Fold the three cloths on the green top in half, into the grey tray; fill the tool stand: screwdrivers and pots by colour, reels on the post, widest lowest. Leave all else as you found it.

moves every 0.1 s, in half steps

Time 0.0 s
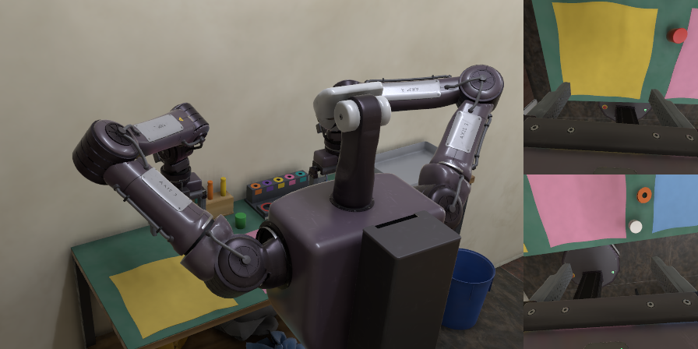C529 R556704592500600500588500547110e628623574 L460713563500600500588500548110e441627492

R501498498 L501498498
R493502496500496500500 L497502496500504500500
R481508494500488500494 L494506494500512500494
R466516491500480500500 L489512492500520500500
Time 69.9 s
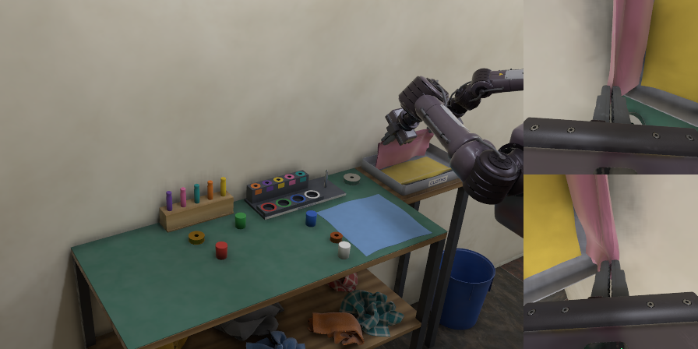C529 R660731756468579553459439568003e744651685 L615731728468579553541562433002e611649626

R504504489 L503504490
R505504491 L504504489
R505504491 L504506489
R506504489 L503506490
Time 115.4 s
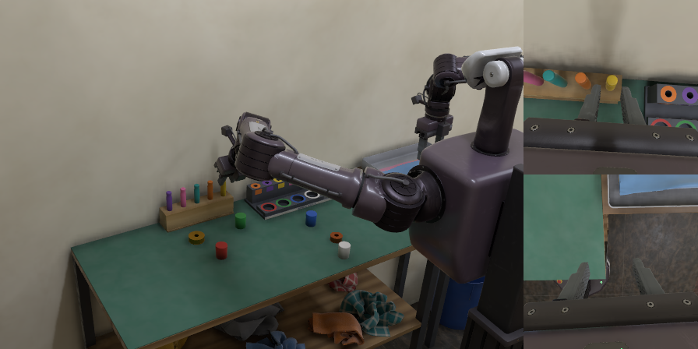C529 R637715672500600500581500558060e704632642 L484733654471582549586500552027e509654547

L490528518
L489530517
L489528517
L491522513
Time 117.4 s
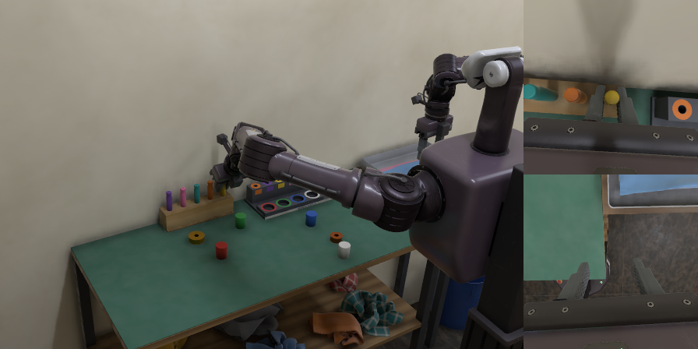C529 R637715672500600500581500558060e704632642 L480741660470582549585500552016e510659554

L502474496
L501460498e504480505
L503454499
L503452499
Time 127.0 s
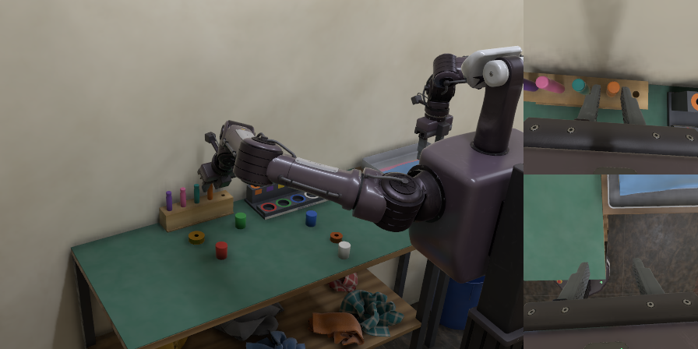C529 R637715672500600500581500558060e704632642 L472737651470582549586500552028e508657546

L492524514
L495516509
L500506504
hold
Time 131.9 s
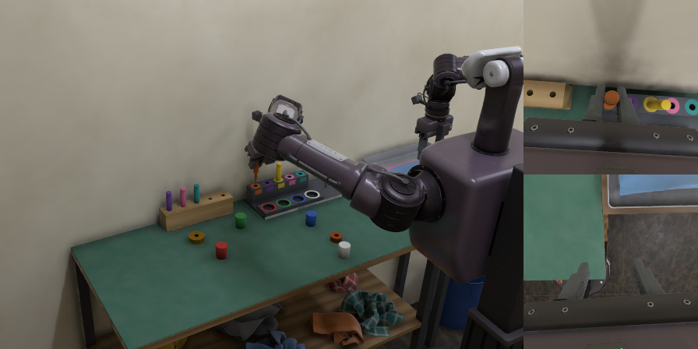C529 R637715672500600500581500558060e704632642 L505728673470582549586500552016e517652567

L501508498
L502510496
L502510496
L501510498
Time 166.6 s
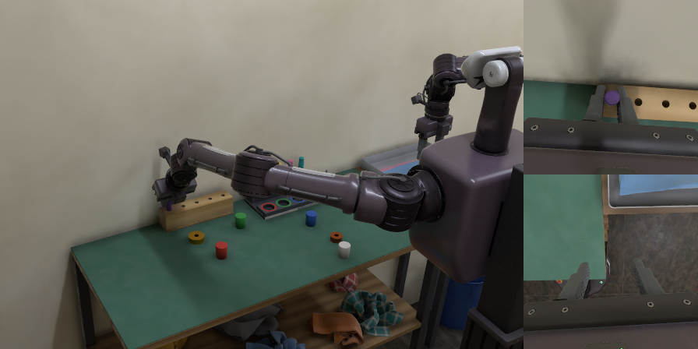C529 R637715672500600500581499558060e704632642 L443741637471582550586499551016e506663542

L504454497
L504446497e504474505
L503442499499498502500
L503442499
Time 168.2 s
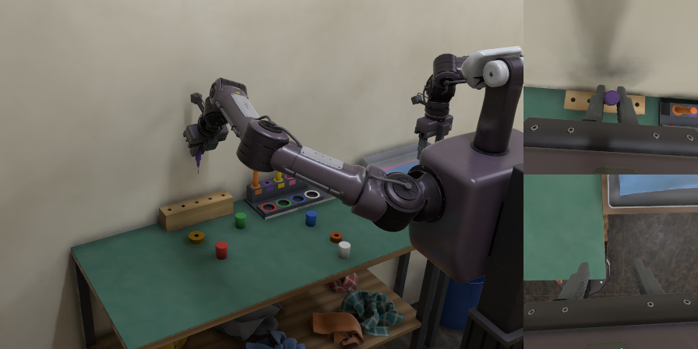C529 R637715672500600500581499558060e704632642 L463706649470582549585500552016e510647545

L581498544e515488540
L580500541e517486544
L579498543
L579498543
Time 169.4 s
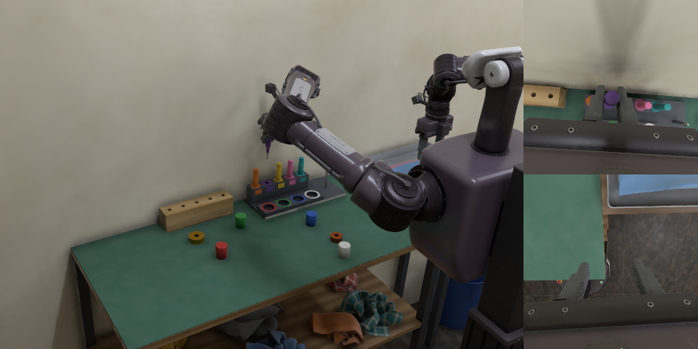C529 R637715672500600500581500558060e704632642 L514709679469582549585501552016e524644571

L501540498
L497540496e500516512
L500540496e501514510
L502538496
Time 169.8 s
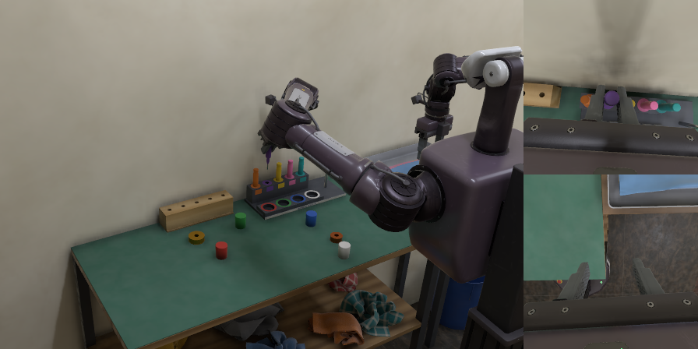C529 R637715672500600500581500558060e704632642 L514718679470582549585500552016e523647572

L499532497
L499520497
L500508496
hold
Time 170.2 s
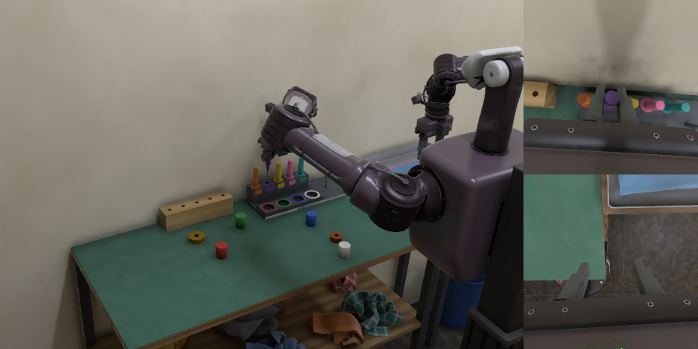C529 R637715672500600500581500558060e704632642 L514724679470582549585500552016e522649573

hold
hold
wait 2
L498500499
hold
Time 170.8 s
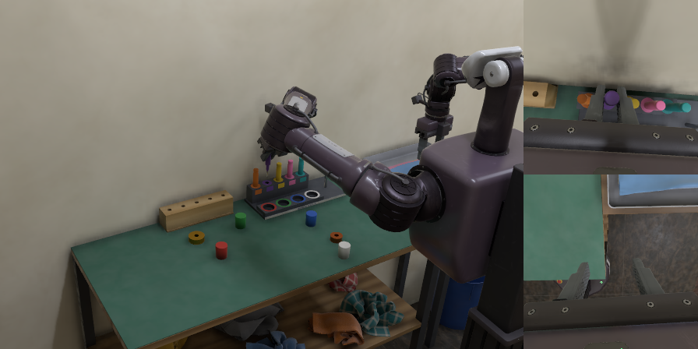C529 R637715672500600500581500558060e704632642 L514724679470582549585500552016e522650573

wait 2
L500500496
L500504496
L501508494
L501510494
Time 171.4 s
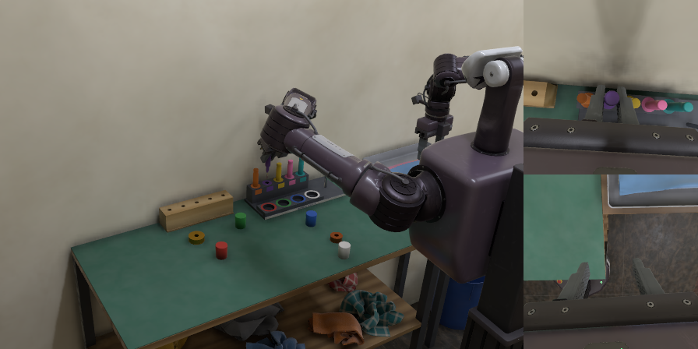C529 R637715672500600500581500558060e704632642 L514725678470582549585500552016e522650573

L500508496
L502508496
L502510496498502499500
L500510496
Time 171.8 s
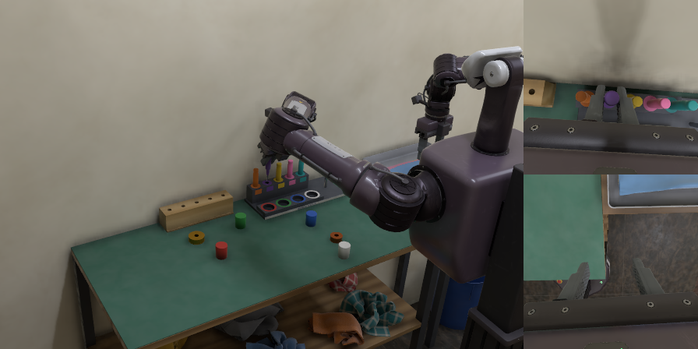C529 R637715672500600500581500558060e704632642 L514728678470582549586500552016e522651573

L499510497
L499510497
L501508498
L502508496
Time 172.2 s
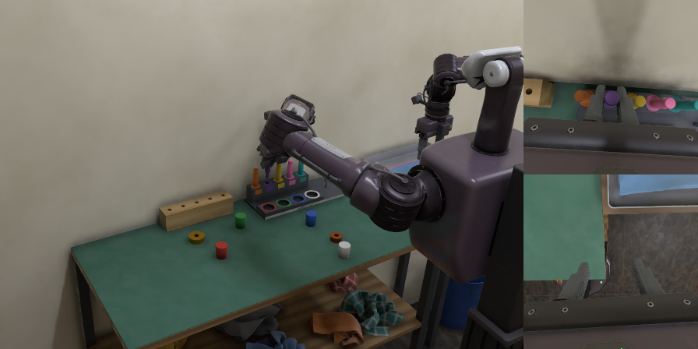C529 R637715672500600500581500558060e704632642 L514730678470582548586500552016e522653573

L502508496
L501510498
L499510497
L500510496
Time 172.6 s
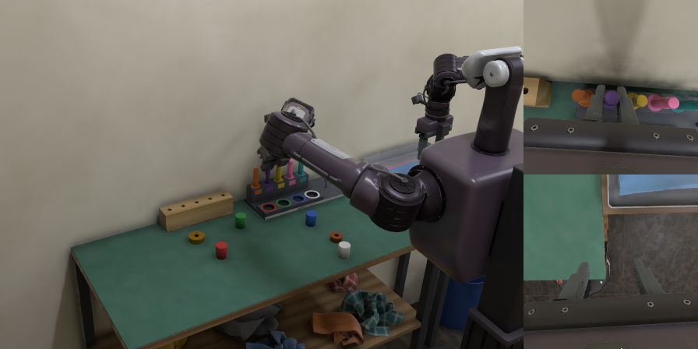C529 R637715672500600500581500558060e704632642 L514733678471582549586500552016e522654573

L500508496
L501508498
L501508498
L501510498e506500506
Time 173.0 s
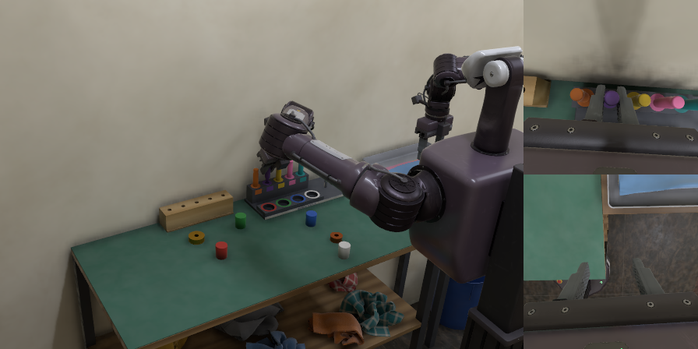C529 R637715672500600500581500558060e704632642 L514735678470582548586500552016e522655574

L501510498
L501508498
L499508497
L500510496
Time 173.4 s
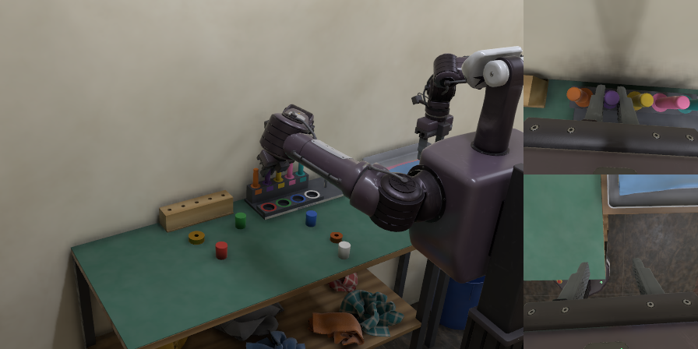C529 R637715672500600500581500558060e704632642 L514738678470582549586500551016e522655574

L500508496
L500508496
hold
hold
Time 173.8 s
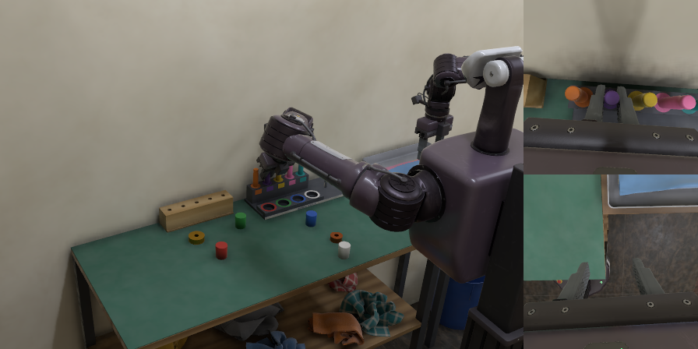C529 R637715672500600500581500558060e704632642 L514740678470582549586500552016e522656574

hold
L502498496500500500512
hold
hold
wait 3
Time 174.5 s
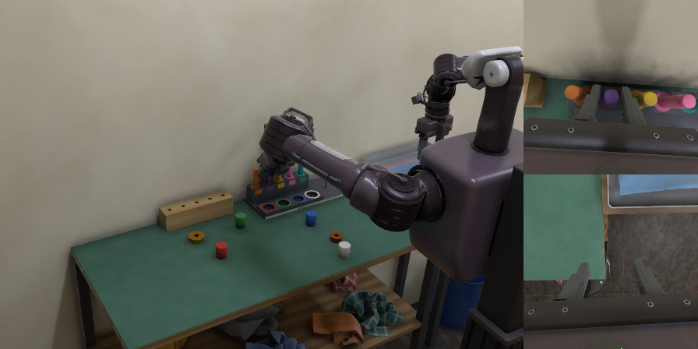C529 R637715672500600500581500558060e704632642 L514740678470582549586500551028e522656574

hold
hold
L502488492
L509476484
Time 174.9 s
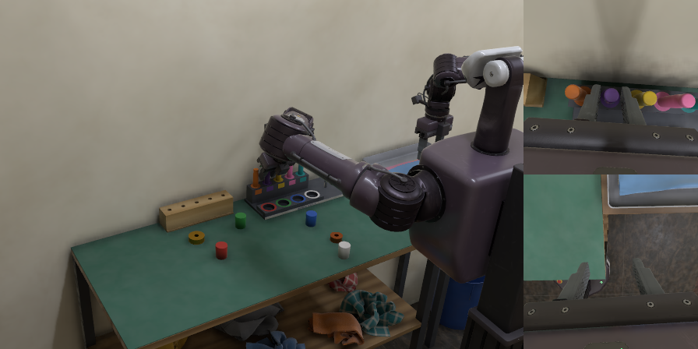C529 R637715672500600500581500558060e704632642 L515739677470582549586500551028e522656574

L512464477
L515456472
L512454470503498499500
L509456466501498498503
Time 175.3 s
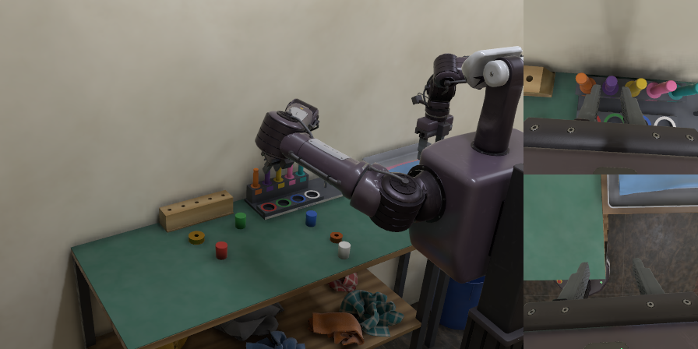C529 R637715672500600500581500558060e704632642 L518730672470582549585500552028e519652568

L498468449498500499500e485478465
L485480435496500498506
L470494422495500497500
L461504417495500497510
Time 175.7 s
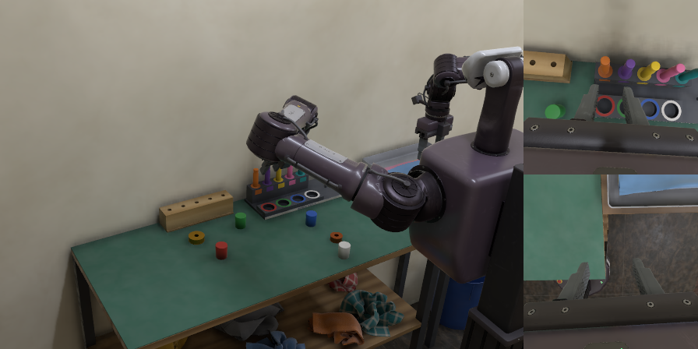C529 R637715672500600500581500558060e704632642 L515725659471583547585500552034e513648556

L457510415495500497500
L459508416495500497503e477508426
L459508416495500497500e481510426
L461508417495500497504e486514426
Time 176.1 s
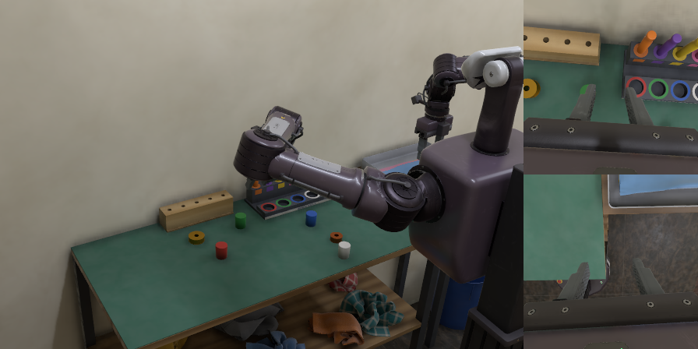C529 R637715672500600500581500558060e704632642 L505727640473586544585500552041e508651538

L461510417495500497500
L461508417495500497503
L460510414495500497500
L459510416495500497504
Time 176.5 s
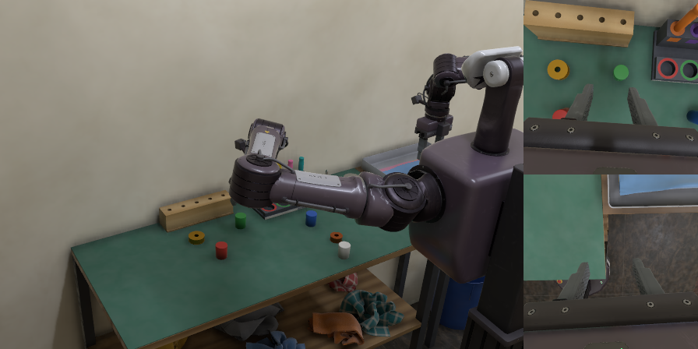C529 R637715672500600500581500558060e704632642 L496730621475588541585500552048e506657520

L459508416495500497500
L460508419495500497503
L463516425495500497500
L468524437495498497500
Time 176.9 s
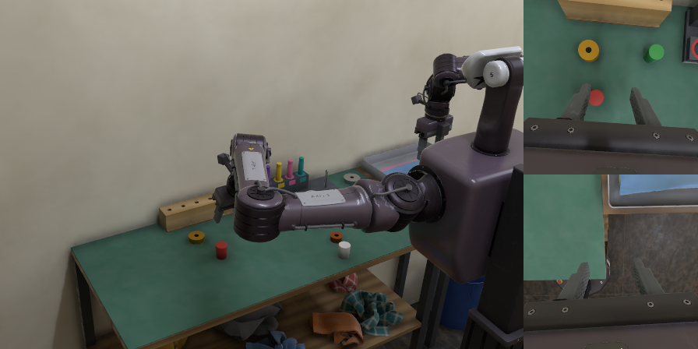C529 R637715672500600500581500558060e704632642 L487733604478590538586499552055e509665504

L480534462
L491538488
L496540500
L498538504
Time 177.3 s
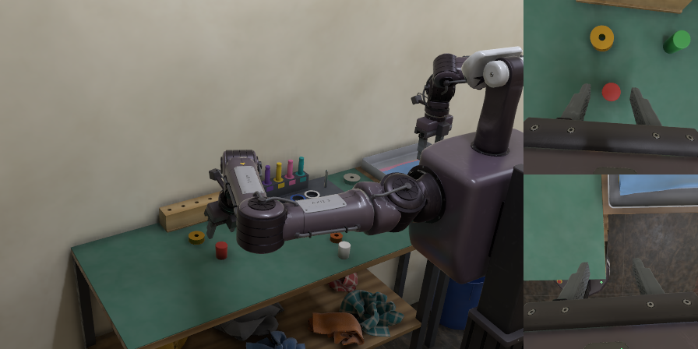C529 R637715672500600500581500558060e704632642 L483741599478591537585499552055e510667501

L501530503
L502520501
L502510501
hold
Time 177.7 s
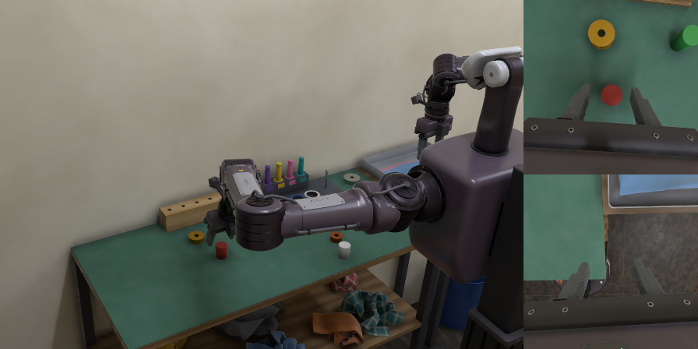C529 R637715672500600500581499558060e704632642 L483747600478591536585499552055e509667502

hold
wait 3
L503496499
L504496500
hold
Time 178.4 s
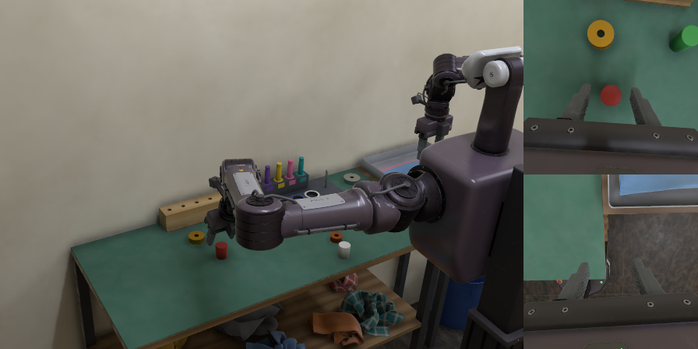C529 R637715672500600500581499558060e704632642 L483746600478591537585499552055e509667502

hold
hold
L501504498
L501510498
L504516497499502502500
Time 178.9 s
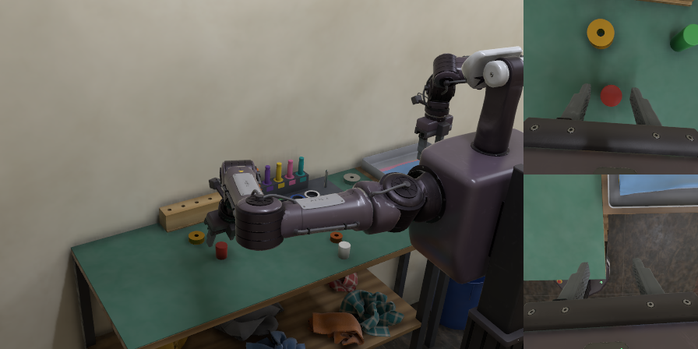C529 R637715672500600500581499558060e704632642 L483748600478591536585499552055e509667503

L503518499
L503520499
L503520499
L503514499500500500500
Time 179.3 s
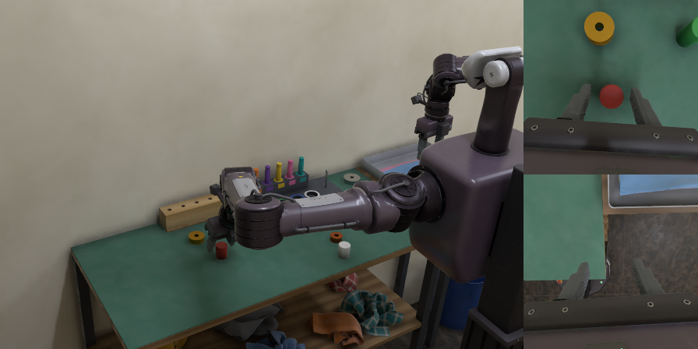C529 R637715672500600500581499558060e704632642 L484753600478591536586500552055e509668504

L502510496
hold
hold
hold
L503498499500500500495
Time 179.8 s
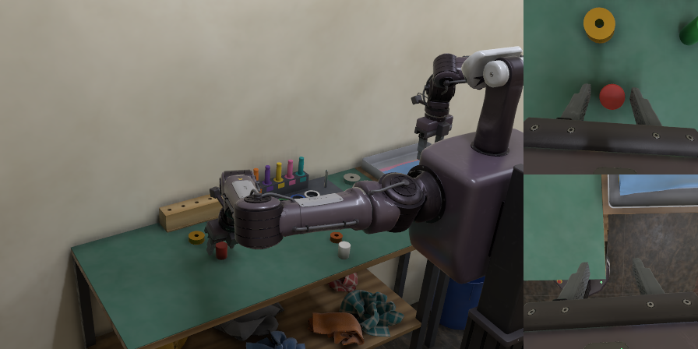C529 R637715672500600500581499558060e704632642 L483754600478591536586500552055e509668504

hold
hold
hold
L503498499500500500495
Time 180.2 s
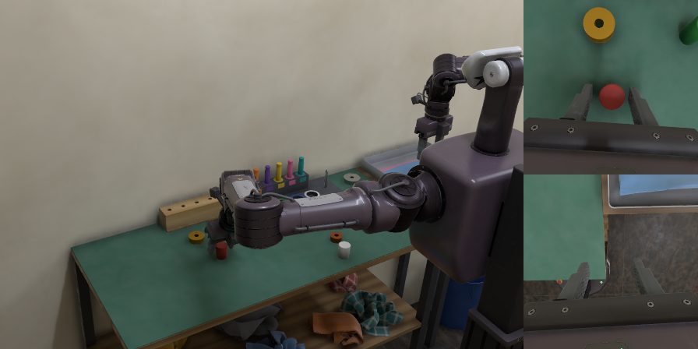C529 R637715672500600500581500558060e704632642 L484754600478591536586500552050e509668504

hold
L501498498500500500495
hold
L503496499500500500495
